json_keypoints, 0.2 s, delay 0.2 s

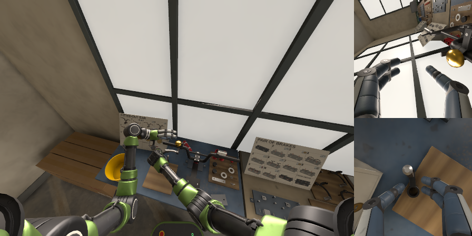R 543 103 835, 12 -26 -96, -92 -40 -1, 34, tips 0 -26 145, 12 25 147, -12 24 147. L 544 23 1144, -2 -100 -2, 37 1 -93, 53, tips 0 36 145, 12 -34 147, -12 -35 147. Base. Camera 116 2 1703, 72 0 -69, 1 -100 0
{"right": {"points": [528.6, 133.6, 950.6, 567.6, 113.8, 835.7, 518.5, 92.2, 835.3], "thumb": [0.0, -26.0, 145.3], "index": [11.5, 25.0, 146.6], "middle": [-11.5, 24.4, 146.7]}, "left": {"points": [546.2, 142.6, 1145.8, 557.0, 22.8, 1110.1, 530.1, 22.4, 1177.8], "thumb": [0.0, 35.6, 145.3], "index": [11.5, -34.1, 146.5], "middle": [-11.5, -34.7, 146.7]}, "base": [0.0, 0.0, 0.000]}

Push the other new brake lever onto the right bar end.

{"right": {"points": [535.2, 123.4, 923.0, 573.9, 103.3, 808.1, 525.0, 81.9, 807.8], "thumb": [0.0, -25.2, 145.3], "index": [11.5, 24.5, 146.9], "middle": [-11.5, 25.1, 146.5]}, "left": {"points": [546.2, 142.4, 1145.4, 557.0, 22.7, 1109.5, 530.0, 22.2, 1177.4], "thumb": [0.0, 35.8, 145.3], "index": [11.5, -34.6, 146.5], "middle": [-11.5, -34.3, 146.7]}, "base": [0.0, -0.2, -0.001]}
